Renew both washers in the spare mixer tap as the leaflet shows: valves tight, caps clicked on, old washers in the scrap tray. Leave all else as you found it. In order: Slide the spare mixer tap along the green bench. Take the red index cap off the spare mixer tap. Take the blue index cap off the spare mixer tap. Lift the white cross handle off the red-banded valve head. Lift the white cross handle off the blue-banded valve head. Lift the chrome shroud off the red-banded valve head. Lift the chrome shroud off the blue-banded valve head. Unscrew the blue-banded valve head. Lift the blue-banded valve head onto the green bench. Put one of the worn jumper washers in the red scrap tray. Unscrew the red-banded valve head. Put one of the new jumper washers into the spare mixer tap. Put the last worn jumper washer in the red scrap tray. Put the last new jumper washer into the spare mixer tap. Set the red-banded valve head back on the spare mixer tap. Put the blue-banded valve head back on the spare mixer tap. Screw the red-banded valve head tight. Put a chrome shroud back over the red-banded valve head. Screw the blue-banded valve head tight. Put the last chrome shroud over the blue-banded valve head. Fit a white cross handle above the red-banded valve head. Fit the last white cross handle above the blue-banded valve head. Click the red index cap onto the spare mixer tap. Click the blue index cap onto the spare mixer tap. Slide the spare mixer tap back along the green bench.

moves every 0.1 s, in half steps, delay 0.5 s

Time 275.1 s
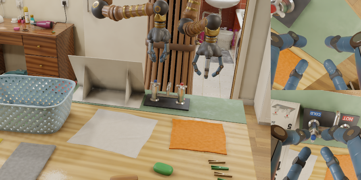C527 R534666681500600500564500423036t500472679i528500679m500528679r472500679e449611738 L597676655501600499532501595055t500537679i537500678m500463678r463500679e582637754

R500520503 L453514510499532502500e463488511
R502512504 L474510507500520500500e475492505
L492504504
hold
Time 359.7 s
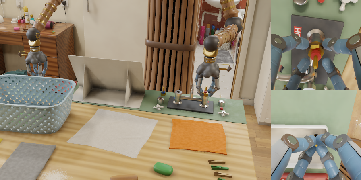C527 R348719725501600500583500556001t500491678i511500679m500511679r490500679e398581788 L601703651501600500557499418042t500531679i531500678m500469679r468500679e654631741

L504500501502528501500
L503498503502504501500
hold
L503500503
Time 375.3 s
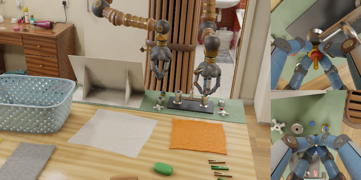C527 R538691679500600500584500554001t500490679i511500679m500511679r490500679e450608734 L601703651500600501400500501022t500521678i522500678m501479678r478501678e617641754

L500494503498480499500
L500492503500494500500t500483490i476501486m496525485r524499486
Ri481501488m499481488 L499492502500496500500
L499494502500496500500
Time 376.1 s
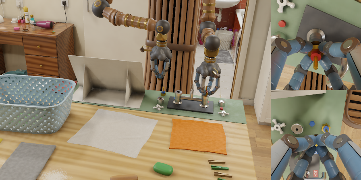C527 R538691679500600500584500554001t500490679i511500679m500511679r490500679e450608734 L601703651500600500443500418022t500521678i522500678m501479679r478500678e616641754

L499498502500496500500
L500498503500496500500
L500498503500494500500
L500498503500494500500
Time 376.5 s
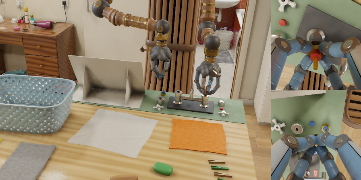C527 R538691679500600500584500554001t500490679i511500679m500511679r490500679e450608734 L601702651500600500446500416022t500521678i522500678m501479679r478500678e616641754

L499498502500496500500
L499498504500496500500
L499496504500494500500i475500485m495525485r524498486
L500496503500494500500
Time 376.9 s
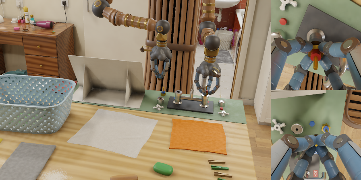C527 R538691679500600500584500554001t500490679i511500679m500511679r490500679e450608734 L601702651500600500449500414022t500521678i522500678m501479679r478500678e616641754

L499498502500496500500
L499498502500496500500
L500498503500494500500
L500498503500494500500
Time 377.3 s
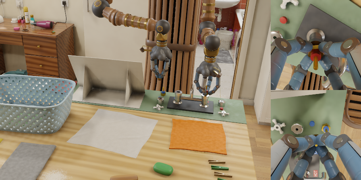C527 R538691679500600500584500554001t500490679i511500679m500511679r490500679e450608734 L601702651500600500453500412022t500521678i522500678m501479679r478500678e616641754

L500498503500494500500
hold
L500496503498496499500
L499496502498494499500
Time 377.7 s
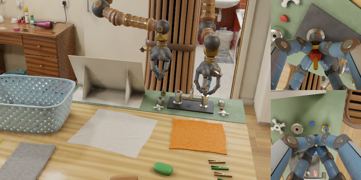C527 R538691679500600500584500554001t500490679i511500679m500511679r490500679e450608734 L601702651500600500456500410022t500521678i522500678m501479679r478500678e616641754

L499498502500494500500
L499498502500496500500
L500498503500496500500
L500498503500494500500
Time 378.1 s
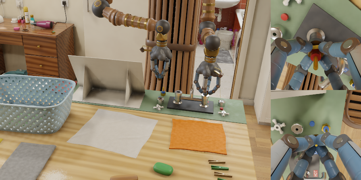C527 R538691679500600500584500554001t500490679i511500679m500511679r490500679e450608734 L601702651500600501460500408022t500521678i522500678m501479679r478500678e616641754

L500496503500494500500
L497496503500496500500
L497498503500494500500i476501486m495525485r524497487
L500498503500494500500
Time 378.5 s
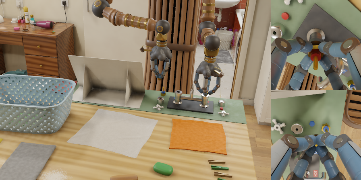C527 R538691679500600500584500554001t500490679i511500679m500511679r490500679e450608734 L601702651500600500463500407022t500521678i522500678m501479679r478500678e615641754

L501498506500496500500
L498500506500496500500
L499500504500494500500e487500500
L499498504500494500500e483500499
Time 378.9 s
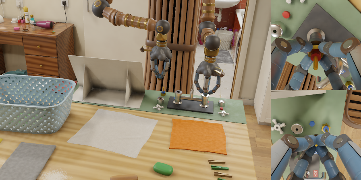C527 R538691679500600500584500554001t500490679i511500679m500511679r490500679e450608734 L601702651500600500467500406022t500521678i522500678m501479679r478500678e615641754

L500496500500494500500e483500499
L498496499500496500500e485500496
Rt500512493i481500487m500481488 L500496500500496500500e488500495
L500496500
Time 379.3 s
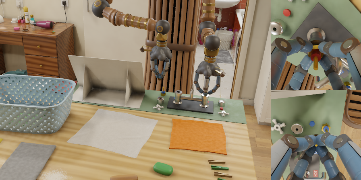C527 R538691679500600500584500554001t500490679i511500679m500511679r490500679e450608734 L601702652500600501471501404022t500521678i522500678m500479679r478500679e616641755

hold
hold
L500498503
R504498498 L500496503498502499500
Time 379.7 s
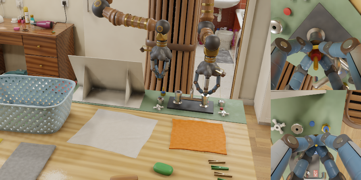C527 R538691679500600500584500554001t500490679i511500679m500511679r490500679e450608734 L601702652500600501475501403022t500521678i522500678m500479679r478500679e613641755

R519498487 L500490503498508499500
R535498477 L500478503500512500500r524496486
R548500467 L502464501500512500500
R557502459500500500500t500513492i480500487m500480487r520502487 L511454499499514502500
R564502454i479500486m500479486r521502486 L537454496500514500500
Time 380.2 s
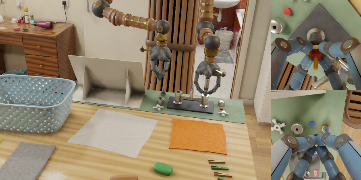C527 R538691679500600500584500554001t500490679i511500678m500511679r490500679e450608734 L601702651500600501476501403022t500521678i522500678m500479679r478500679e612641754

R564502454t500515490i476500484m500477484r524502484 L565464494500512500500
R560506459t500517489i474500482m500474482r526502482 L586478490
R549510465 L594490489
R534514474 L597498489
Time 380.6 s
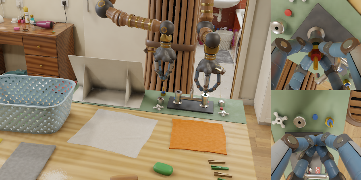C527 R545691674500600500584500554001t500490679i511500678m500511679r490500679e457608728 L601697651500600500469500405022t500520678i522500678m500479679r478500679e612641754

R521514484 L594504489
L586510490
R499500502 L570514493501494498500
L551516495500478497500
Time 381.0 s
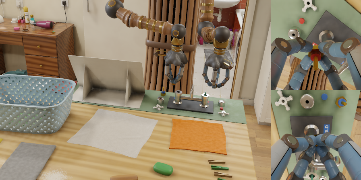C527 R559693664499600501584500554001t500491678i511500678m500511679r490500679e473605719 L614690650500600499461499408022t500520678i522500678m500479679r478500679e612641752

L533516498500470497500
L513508500498482499500
L502500501498494499500
hold
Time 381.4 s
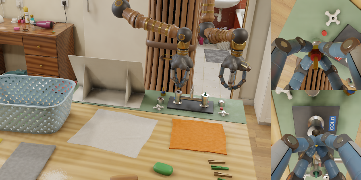C527 R564695659499600501584500554001t500491678i511500678m500511679r490500679e480604716 L635692647499600500461500408022t500520678i522500678m500479679r478500679e613640747

hold
hold
hold
L497496503
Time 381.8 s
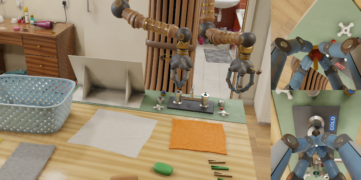C527 R564695659500600500584500554001t500491678i511500678m500511679r490500679e479604717 L643695646499600500475500403022t500520678i522500678m500479679r478500679e613640744

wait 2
R499510502 Lm494525485r525497485
R499520502
R497518503
R499510502
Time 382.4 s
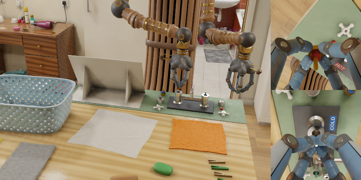C527 R564695659500600500584500554001t500491678i511500678m500511679r490500679e479604717 L643695646500600500476500403022t500520678i522500678m500479679r478500679e613640745

R500508503
R499510504
hold
hold
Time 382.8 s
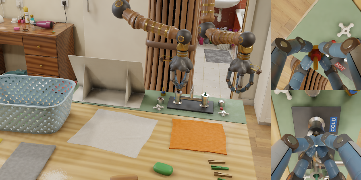C527 R564698659500600500584500554001t500491678i511500678m500511679r490500679e480605717 L643695646500600500476500403022t500520678i522500678m500479679r478500679e613640745

R499498502
hold
R499500502
R497506503
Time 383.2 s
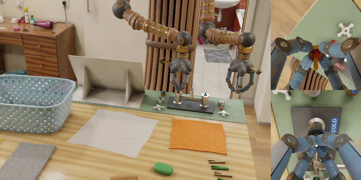C527 R564701659500600500584500554001t500491678i511500678m500511679r490500679e481605717 L643695646500600500476500403022t500520678i522500678m500479679r478500679e613640745

R499512504
R499510504
R499508502
hold
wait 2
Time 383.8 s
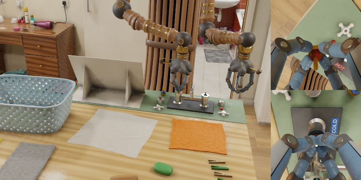C527 R564702659500600500584500554001t500491678i511500678m500511679r491500679e481606718 L643695646500600500476500403022t500520678i522500678m500479679r478500679e613640745

hold
R499498504
hold
Ri474501483m499474482r526501482
